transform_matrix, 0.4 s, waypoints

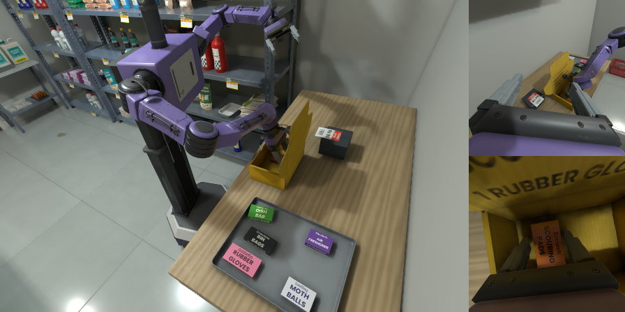R 555 -72 35, 43 -12 -90, -25 -97 1, 69. L 510 174 414, 48 -83 -29, -86 -38 -35, 94. Base. Camera 622 -821 739, -27 68 -68, 95 28 -10
right matrix: 0.869 -0.247 0.428 0.555 -0.218 -0.969 -0.116 -0.072 0.443 0.008 -0.896 0.035; gripper: 0.069
left matrix: -0.182 -0.857 0.483 0.510 -0.421 -0.376 -0.826 0.174 0.889 -0.353 -0.292 0.414; gripper: 0.094
base: 0.000 0.000 0.000

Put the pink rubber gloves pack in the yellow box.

right matrix: 0.873 -0.246 0.421 0.537 -0.218 -0.969 -0.114 -0.088 0.436 0.007 -0.900 0.120
left matrix: -0.182 -0.856 0.483 0.509 -0.421 -0.376 -0.826 0.174 0.889 -0.354 -0.292 0.414
